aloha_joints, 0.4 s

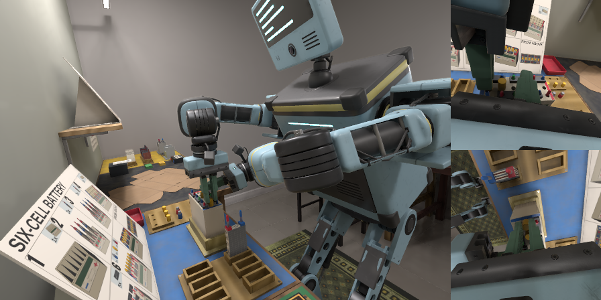R joints 128 20 -98 96 -79 85 -15, 487 -46 154, -1 0 -100, 100 -1 -1, 12. L joints 113 -2 -109 114 5 -99 109, 481 -109 159, 95 -23 -22, -24 -97 0, 0. Torso joints 409. Base. Camera 675 485 408, -41 -88 -22, -89 44 -10
[1.979, -0.029, -1.901, 1.986, 0.092, -1.731, 1.900, 0.00, 2.236, 0.342, -1.704, 1.673, -1.380, 1.489, -0.254, 0.11, 0.409, 0.000, 0.000, 0.000]

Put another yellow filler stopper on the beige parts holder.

[1.975, -0.026, -1.903, 1.975, 0.129, -1.706, 1.895, 0.00, 2.328, 0.377, -1.669, 1.625, -1.299, 1.566, -0.329, 0.00, 0.407, 0.000, 0.000, 0.000]
